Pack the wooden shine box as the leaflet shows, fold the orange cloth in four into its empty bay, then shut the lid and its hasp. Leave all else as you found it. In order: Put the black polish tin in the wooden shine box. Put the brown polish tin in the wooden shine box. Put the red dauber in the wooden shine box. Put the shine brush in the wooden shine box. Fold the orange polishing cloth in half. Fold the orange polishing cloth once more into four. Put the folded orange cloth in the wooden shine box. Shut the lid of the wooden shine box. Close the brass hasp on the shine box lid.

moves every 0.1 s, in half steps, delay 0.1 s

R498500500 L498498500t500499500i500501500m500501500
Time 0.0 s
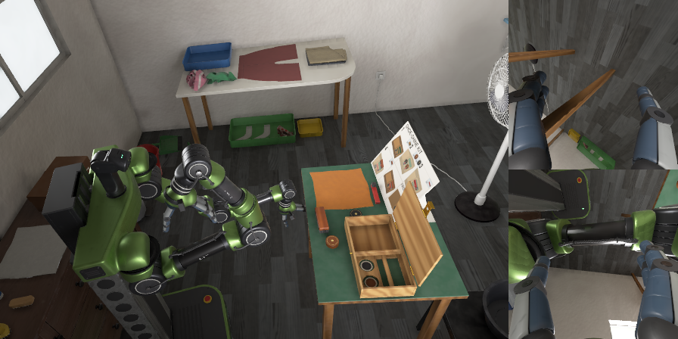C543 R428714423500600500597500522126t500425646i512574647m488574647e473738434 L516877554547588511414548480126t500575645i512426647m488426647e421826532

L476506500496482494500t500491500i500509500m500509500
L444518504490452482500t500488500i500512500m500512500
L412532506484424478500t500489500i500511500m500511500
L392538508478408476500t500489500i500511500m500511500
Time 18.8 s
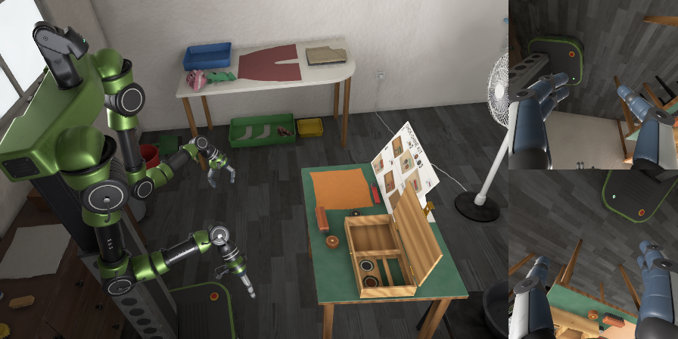C543 R454805425500600500436500577126t500425646i512574647m488574647e365748403 L428811564503598480599500516072t500545646i512456647m488456647e356749505

B551520451
R500500500 B556522446
B560523442
B564524438
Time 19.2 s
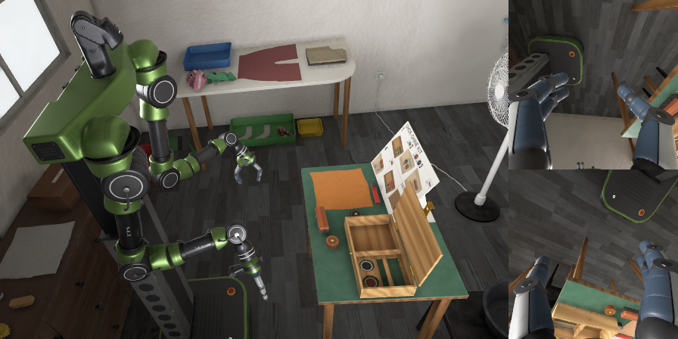C543 R469805423500600500449500586126t500425646i512574647m488574647e376748414 L465811564500598479600500500072t500545646i512456647m488456647e381749516

B568525436
B569526434
B570526434
B569526434
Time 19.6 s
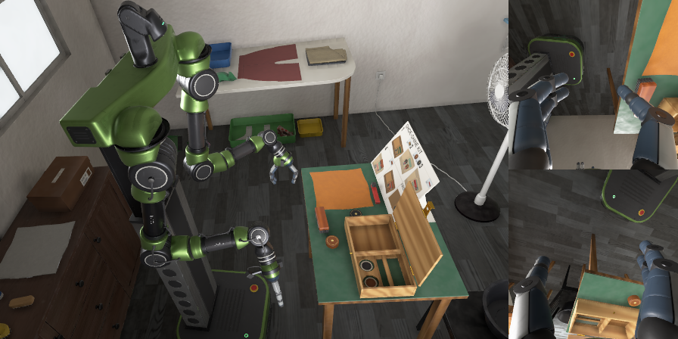C543 R486805418500600500466500594126t500425646i512574647m488574647e392748425 L508811557496598479598500482072t500545646i512456647m488456647e415749525

B568526435
B565525437
B561523441
B557522446
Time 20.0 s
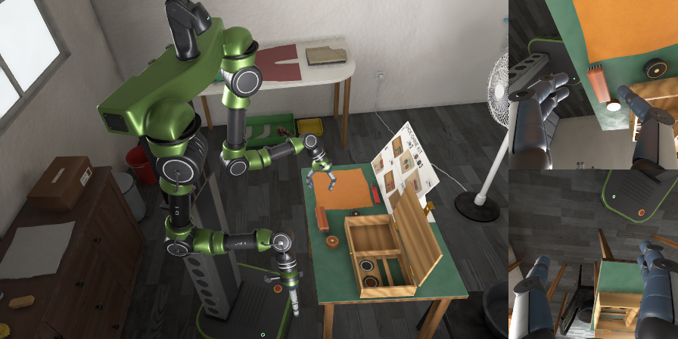C543 R502805409500600500484500599126t500425646i512574647m488574647e410748434 L548812543492598481593501464072t500545646i512456647m488456647e452749528

B552520451
B546518456
B538515462
B531513469
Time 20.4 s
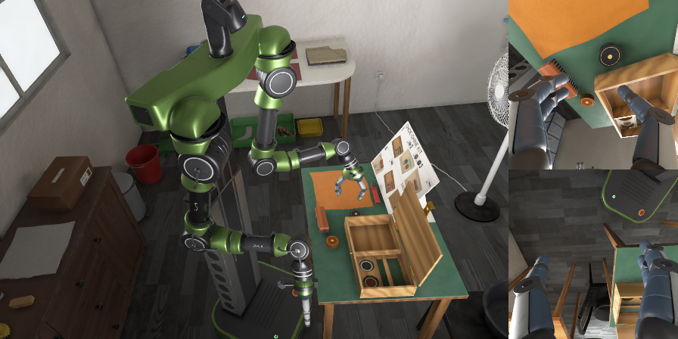C543 R511805402500600500496500600126t500425646i512574647m488574647e426748438 L574812528490598482588501453072t500545646i512456647m488456647e480749525

B523510477
B516507485
hold
hold
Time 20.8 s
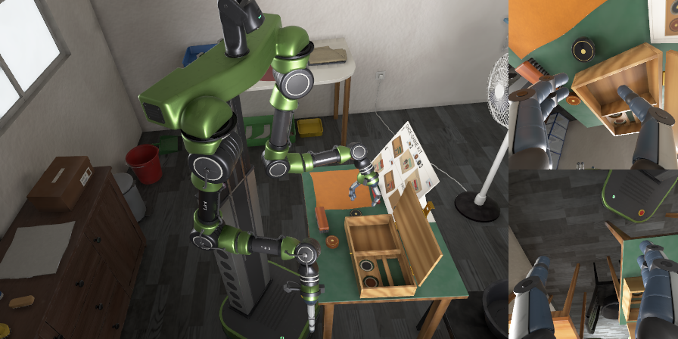C543 R516805397500600500503500600126t500425646i512574647m488574647e433748440 L588812519488598483584501446072t500545646i512456647m488456647e494749522

hold
hold
hold
hold
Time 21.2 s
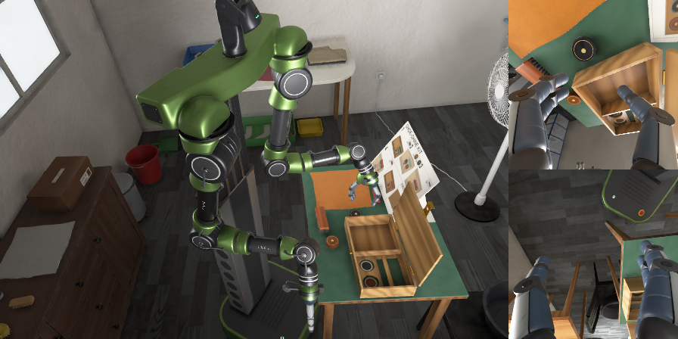C543 R515805397500600500503500600126t500425646i512574647m488574647e433748440 L587811519489598482585500447072t500545646i512456647m488456647e494749522

L502500499
hold
hold
hold
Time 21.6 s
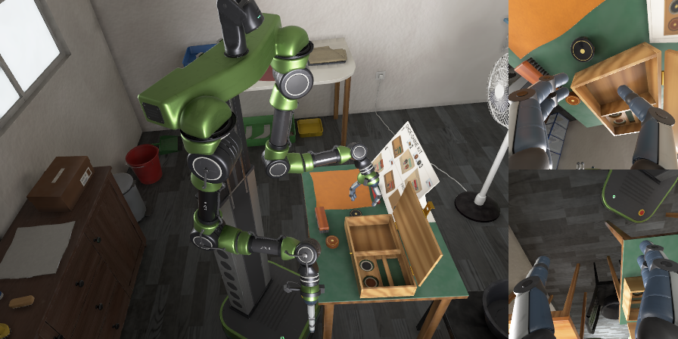C543 R516805397500600500503500600126t500425646i512574647m488574647e434748440 L588811519488598483584500447072t500545646i512456647m488456647e494749523

L489534521500498500500
L482570542
L477602547
L479608539499502498500
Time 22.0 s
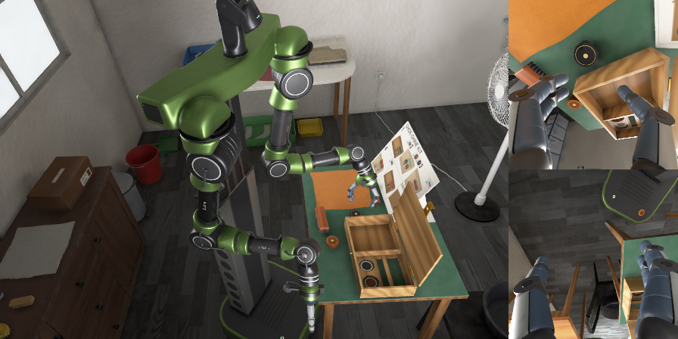C543 R516805397500600500503500600126t500425646i512574647m488574647e434748440 L586817522488598482585500447072t500545646i512456647m488456647e495749522

L485580521
L490546511
hold
L498504501
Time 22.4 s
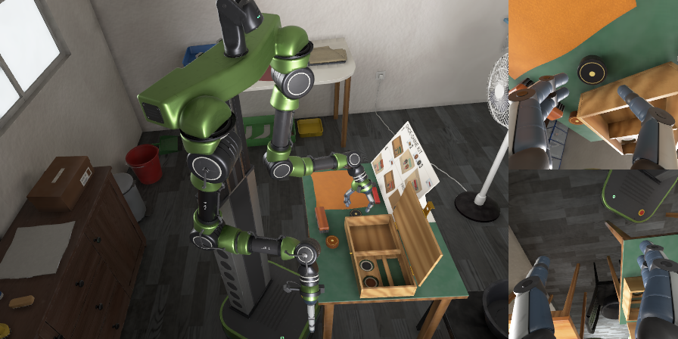C543 R516805397500600500503500600126t500425646i512574647m488574647e434748440 L584829526489598482584500446072t500545646i512456647m488456647e497749520

hold
hold
L498520499
L497540497
